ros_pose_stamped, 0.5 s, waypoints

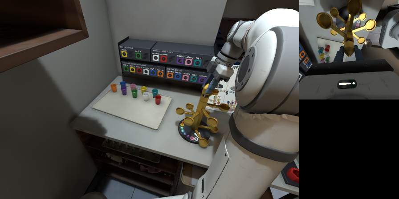R 461 -159 290, 4 24 -97, -99 15 0, 32. Base. Head -6 39. Camera 9 141 621, 77 -8 -63, -11 -99 0
pose: {position: {x: 0.4610, y: -0.1590, z: 0.2899}, orientation: {x: -0.646, y: 0.753, z: 0.079, w: 0.096}}
gripper: {position: 0.0318}
base: {forward: 0.0000, left: 0.0000, turn_left: 0.000}
head: {pan: -0.108, tilt: 0.685}

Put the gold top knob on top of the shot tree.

pose: {position: {x: 0.4608, y: -0.1600, z: 0.2769}, orientation: {x: -0.646, y: 0.753, z: 0.078, w: 0.096}}
gripper: {position: 0.0219}
